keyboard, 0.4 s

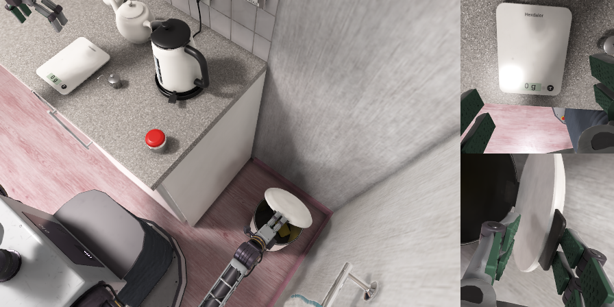R 203 1225 227, 59 52 62, 35 -86 38, 50. L -555 643 711, 0 100 0, 95 0 -30, 112. Camera 1765, 1 92 40, 100 -1 0

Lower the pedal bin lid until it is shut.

R> a36 f71 s41 i5 l5
